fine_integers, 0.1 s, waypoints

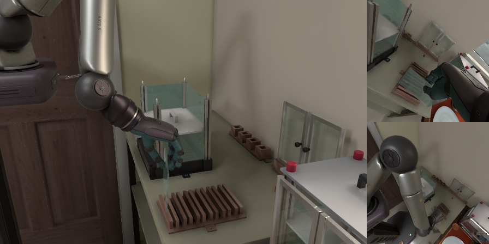R 396 -293 154, 14 0 -99, 99 -1 14, 1, tips 14 41 123, 21 59 127, 5 56 126, -12 55 120, -28 69 110. Base. Camera 245 -941 506, 27 90 -35, 96 -29 -1
39607,-29296,15441,21589,21387,1436,107,1406,4114,12324,2061,5873,12681,494,5570,12623,-1171,5463,12026,-2802,6926,10950,0,0,0

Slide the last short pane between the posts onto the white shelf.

39617,-29231,19587,21597,21403,1426,0,1416,4582,12155,2148,5544,12621,428,5373,12422,-1268,5660,12159,-2795,6943,10951,60,18,-2
